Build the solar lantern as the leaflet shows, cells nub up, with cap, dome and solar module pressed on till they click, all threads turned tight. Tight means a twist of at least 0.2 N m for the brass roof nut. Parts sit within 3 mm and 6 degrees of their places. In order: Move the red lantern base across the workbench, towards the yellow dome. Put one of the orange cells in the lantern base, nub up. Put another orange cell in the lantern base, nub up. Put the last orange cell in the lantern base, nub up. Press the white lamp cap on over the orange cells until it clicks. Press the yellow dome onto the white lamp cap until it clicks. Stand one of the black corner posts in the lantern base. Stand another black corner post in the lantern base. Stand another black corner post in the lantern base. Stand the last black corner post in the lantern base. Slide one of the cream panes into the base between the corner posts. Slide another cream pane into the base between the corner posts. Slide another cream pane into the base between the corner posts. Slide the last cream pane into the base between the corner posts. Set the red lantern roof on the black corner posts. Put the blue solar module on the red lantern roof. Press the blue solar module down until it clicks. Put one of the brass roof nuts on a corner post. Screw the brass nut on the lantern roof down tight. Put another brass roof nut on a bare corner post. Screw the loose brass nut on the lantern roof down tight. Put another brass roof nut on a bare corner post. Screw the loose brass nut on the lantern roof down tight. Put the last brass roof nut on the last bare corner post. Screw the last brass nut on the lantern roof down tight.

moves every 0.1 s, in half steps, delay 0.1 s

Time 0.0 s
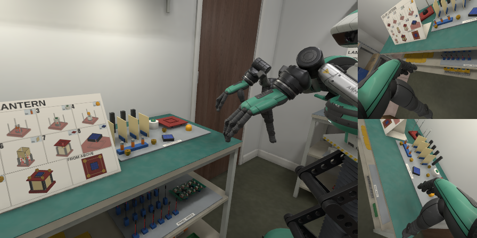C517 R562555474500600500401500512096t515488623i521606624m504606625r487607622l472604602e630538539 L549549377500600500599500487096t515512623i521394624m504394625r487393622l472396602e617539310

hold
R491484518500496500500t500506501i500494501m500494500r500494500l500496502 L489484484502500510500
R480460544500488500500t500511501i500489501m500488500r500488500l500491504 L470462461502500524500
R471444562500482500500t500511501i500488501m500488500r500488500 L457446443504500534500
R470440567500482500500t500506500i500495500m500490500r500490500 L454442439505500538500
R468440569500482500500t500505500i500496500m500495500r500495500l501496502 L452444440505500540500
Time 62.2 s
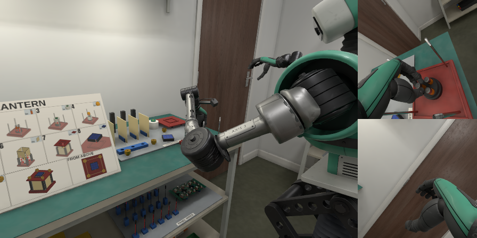C517 R609519553459577549451436559071t515504625i521590625m504590625r488590622l473591609e717512478 L528583477498600502451501413006t515464625i524443625m507443626r490457556l478458551e519559376

L500510500t498488496i499504499
L500506500
hold
hold
Lt499494498i500502499m500504498
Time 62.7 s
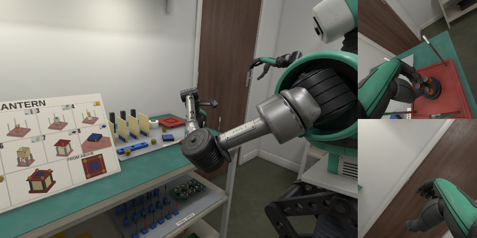C517 R609519553459577549451436559071t515504625i521590625m504590625r488590622l473591609e717512478 L528585477498600502451501413006t515464625i524443625m507443626r490457556l478458551e519559375

L500502500t501500500i500500499m500501500
Lt500501500i500499500m500499500
Lt500501500i500498500m500498500
Lt500502500i500497501m500497500
Lt500502500i500497500m500497500
Lt500503500i500497500m500497500
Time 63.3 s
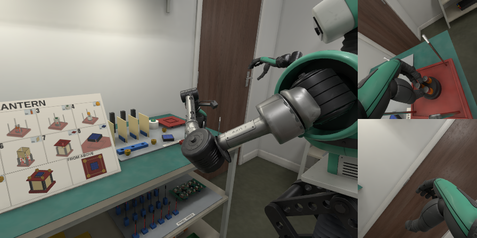C517 R609519553459577549451436559071t515504625i521590625m504590625r488590622l473591609e717512478 L528585477498600502451501413012t515467625i524441625m507440626r490457556l478458551e519559375

Lt500502500i500499500r500502504l500501503
Lt500500499r500501503
Lm500500499r500502507l501502506
Lr500500504
Lr500500504l500500503
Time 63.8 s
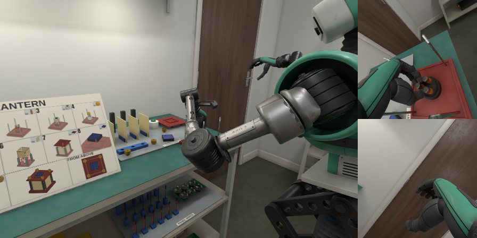C517 R609519553459577549451436559071t515504625i521590625m504590625r488590622l473591609e717512478 L528585477498600502451501413015t515468624i524439625m507438626r490459560l478460554e519559375

Lr500500502l500500502
Lr500500502
hold
L502476499t500506500i500493500m500494500r500500501l501500501
L502436499t500512500i500488500m500489500r500501501
L498404501t500516500i500483500m500484500e481462518
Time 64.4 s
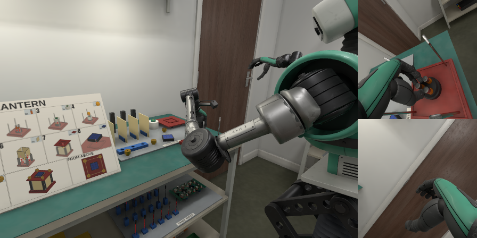C517 R609519553459577549451436559071t515504625i521590625m504590625r488590622l473591609e717512478 L529582477499600502451501413020t515471624i524436625m507435625r490459565l479461559e518558376

L497394502t500518500i500482500m500483500r500501501
L486406514500496500500t500518500i500482500m500482500
L465428535500486500500t500513500
L444452554499476498500
L432472564499470498500
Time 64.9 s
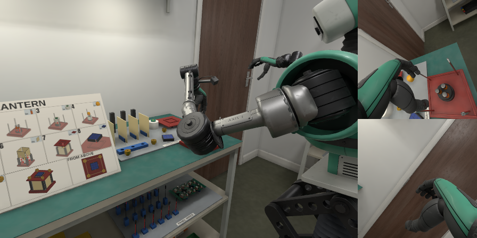C517 R609519553459577549451436559071t515504625i521590625m504590625r488590622l473591609e717512478 L523559482498600502457501410070t515495624i524411626m507411625r490460566l479461559e515546386

L443486555499474498500
L470494527
R502498499 L492498506501496502500
hold
hold
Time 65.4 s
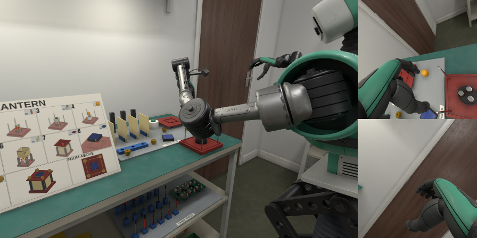C517 R609519553459577549451436559071t515504625i521590625m504590625r488590622l473591609e717512478 L514556490499600501470501405072t515496624i524410626m507410625r490460566l479461559e516542392

hold
L501502502
hold
L500502500
hold
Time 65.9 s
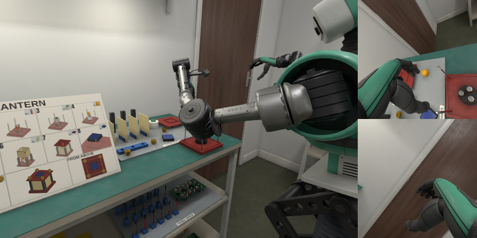C517 R609519553459577549451436559071t515504625i521590625m504590625r488590622l473591609e717512478 L514556490499600501470501405072t515496624i524410626m507410625r490460566l479461559e516543392

hold
hold
L500498500 B501503498
B505510494
B511521487
B516532481
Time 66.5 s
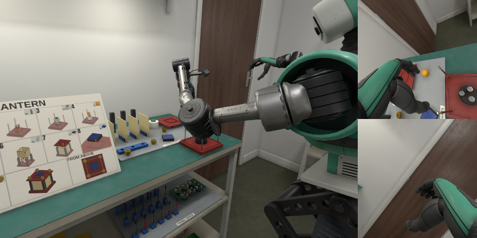C517 R609519553459576550452436559071t515504625i521590625m504590625r488590622l473591609e714512475 L513556491498600501469501405072t515496624i524410626m507410625r490460566l479461559e512543393

B521542475
B525549470
B528555466
B530558465
B530558464
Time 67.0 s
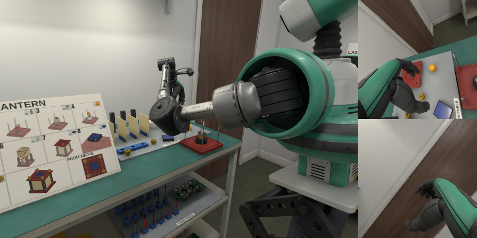C517 R599519548465577554458436564071t515504625i521590625m504590625r488590622l473591609e694512459 L497556497499600501459501409072t515496624i524410626m507410625r490460566l479461559e485543400

B529556465
B527553468
B524547472
B520539477
B515529482
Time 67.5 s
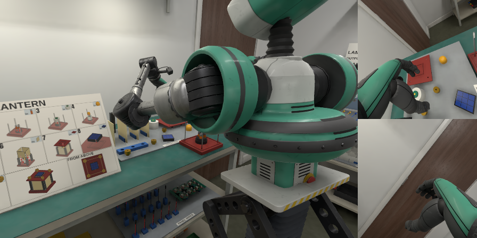C517 R587519545472577558465436568071t515504625i521590625m504590625r488590622l473591609e674512446 L480557505499600502449501414072t515496624i524410626m507410625r490460566l479461559e459543410

B509518489
hold
hold
hold
hold
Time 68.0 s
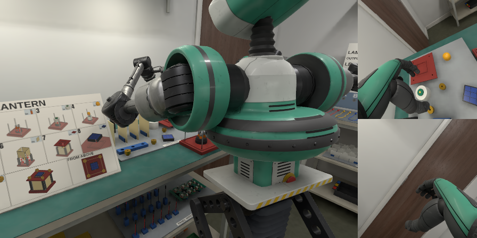C517 R586519544473577558467436569071t515504625i521590625m504590625r488590622l473591609e670512444 L478556508499600502447501415072t515496624i524410626m507410625r490460566l479461559e454543412

hold
hold
hold
hold
L490526523500492500500
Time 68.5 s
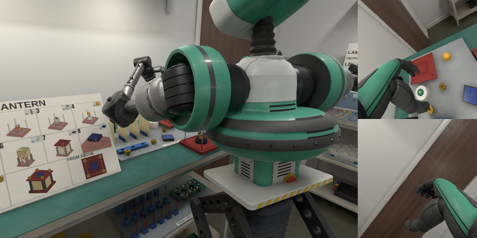C517 R585519544473577558467436569071t515504625i521590625m504590625r488590622l473591609e670512444 L477557508499600502447501415072t515496624i524410626m507410625r490460566l479461559e454543412

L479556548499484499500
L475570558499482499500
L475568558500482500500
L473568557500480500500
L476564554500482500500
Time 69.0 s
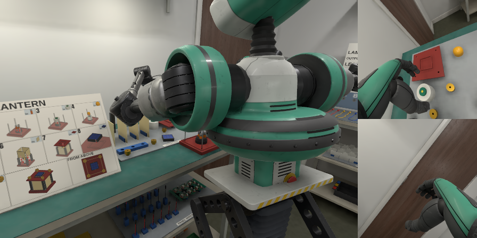C517 R585519545473577558467436569071t515504625i521590625m504590625r488590622l473591609e670512444 L473569519500600500457500410072t515496624i524410626m507410625r490460566l479461559e460543417

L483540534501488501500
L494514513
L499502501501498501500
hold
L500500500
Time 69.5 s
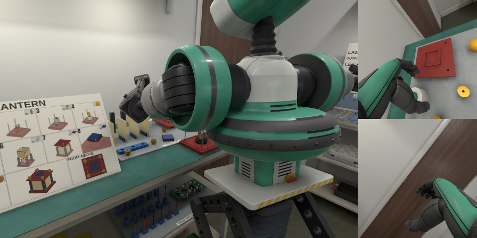C517 R585519544473577558467436569071t515504625i521590625m504590625r488590622l473591609e670512444 L470578526500600500465500406072t515496624i524410626m507410625r490460566l479461559e465542422

L496500502500498500500
L483498507500488500500
L471498512500476500500
L462500512500468500500
L461500514500468500500
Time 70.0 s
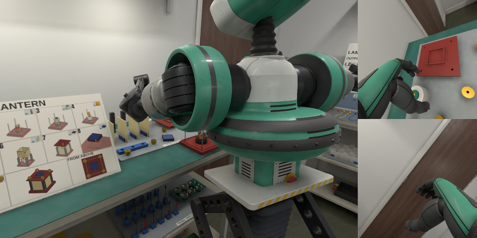C517 R585519544473577558467436569071t515504625i521590625m504590625r488590622l473591609e670512444 L466578527500600500473500404072t515496624i524410626m507410625r490460566l479461559e465541422

L461500514501468501500
L467498513501470501500
L478500507500480500500
hold
hold
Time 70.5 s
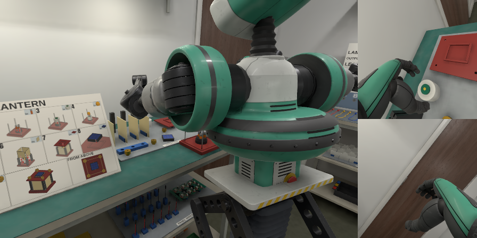C517 R585519544473577558467436569071t515504625i521590625m504590625r488590622l473591609e670512444 L458578531500600500499500400072t515496624i524410626m507410625r490460566l479461559e466538423

L500498500
L500502500
L500518500
L500536500
L500550500
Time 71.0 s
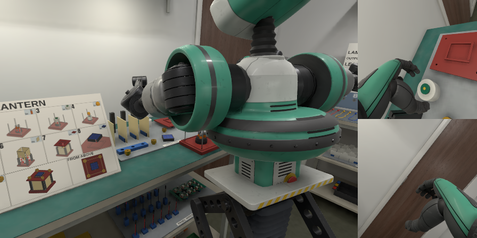C517 R585519544473577558467436569071t515504625i521590625m504590625r488590622l473591609e670512444 L457582531500600500500500400072t515496624i524410626m507410625r490460566l479461559e466539423

L500552500
L500534500
hold
L500500500
Lt500495500i500502500m500503500
Lt500493500i500504500m500505500
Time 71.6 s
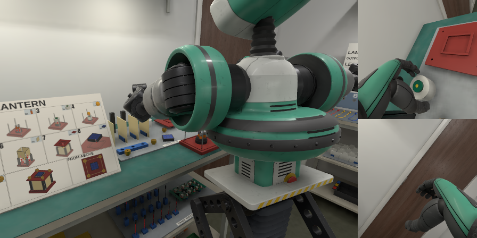C517 R585519544473577558467436569071t515504625i521590625m504590625r488590622l473591609e670512444 L457589531500600500499500400072t515496624i524410626m507410625r490460566l479461559e468541424

Li500504500
Lt500495500i500504500m500505500
Lt500495500i500505500m500505500
Lm500505500
Lt500496500i500505500m500505500
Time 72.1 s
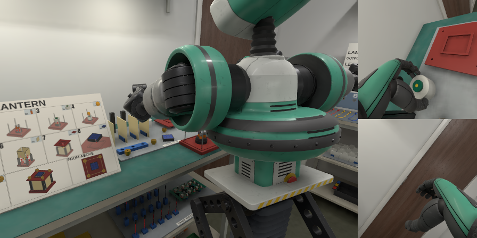C517 R585519544473577558467436569071t515504625i521590625m504590625r488590622l473591609e670512444 L457589531500600500499500400057t515488624i524416626m507417625r490460566l479461559e468541424

Lt500501500i500505500m499500500
Li500505500m500499500
Lt500489499m500505499r500500499
Lt501475496i499509499m500512498r500500497l500500497
Lt503466492i498514497m499516496
Lt503468493r500500497
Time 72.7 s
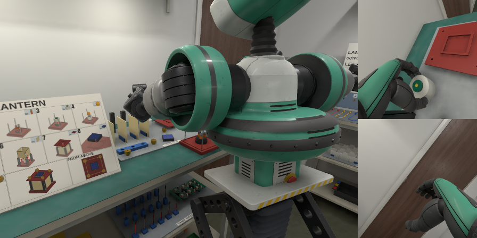C517 R585519544473577558467436569071t515504625i521590625m504590625r488590622l473591609e670512444 L457589531500600500499500400051t515485624i524420626m506420625r490460563l479460557e468542424

Lt503468492i498517497m500517496r500500497l501499498
Ll501499498
Lr500500497l501499498
hold
Lr500499497l500500498
hold
L500498497t502468492r500499498l500500498
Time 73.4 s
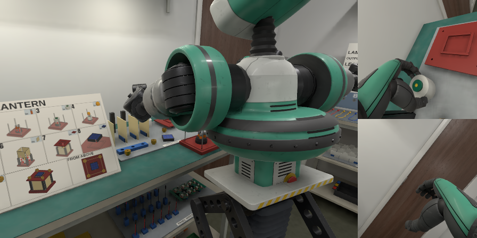C517 R585519544473577558467436569071t515504625i521590625m504590625r488590622l473591609e670512444 L457589531500600500499500400050t515485624i524420625m506420625r490460559l479459553e468541424

hold
L499498499
Lr500499499l500499499
hold
hold
L518472486500504500500r500499499
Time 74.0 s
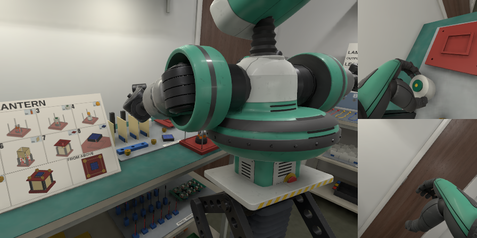C517 R585519544473577558467436569071t515504625i521590625m504590625r488590622l473591609e670512444 L457589531500600500499500400050t515485624i524420625m506420625r490458556l478458551e468542423

L539448471500508500500
L557444454500512500500e458524457
L566454447499514501500
L570458442497514500500
L573458442499514499500
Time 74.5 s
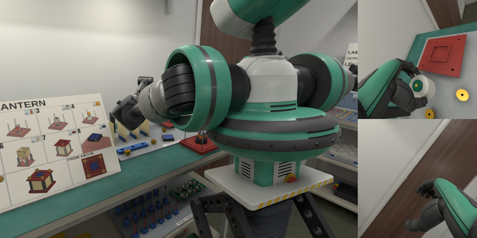C517 R585519544473577558467436569071t515504625i521590625m504590625r488590622l473591609e670512444 L471577520499600501490501401050t515485624i524420625m506420625r490457556l478458551e459548414

L573458442499516499500
L573458442499516499500
L572456443499516499500
L572456443499516499500
L572458443497514500500
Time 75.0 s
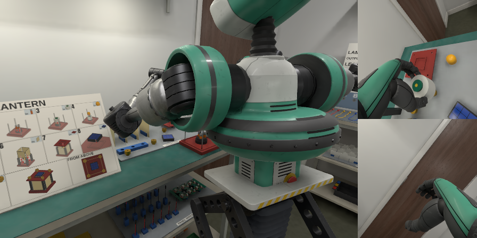C517 R585519544473577558467436569071t515504625i521590625m504590625r488590622l473591609e670512444 L490566505499600501476501403050t515485624i524420625m506420625r490457556l478458551e456551408

L573458442497514500500
L575458443499516499500
L573456445499516499500
L572456444497514500500e503490511
L572460444497514500500e505488512
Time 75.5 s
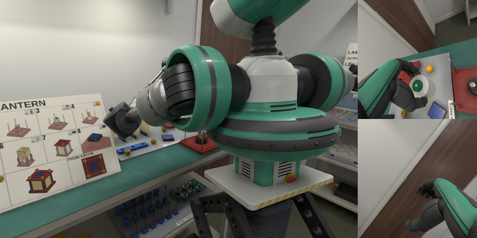C517 R585519544473577558467436569071t515504625i521590625m504590625r488590622l473591609e670512444 L507556491499600501465501406050t515485624i524420625m506420625r490457556l478458551e456551408

L573478442499516499500
L572498444499516499500
L562536451499514499500
L550570462499510499500
L539586468500508500500
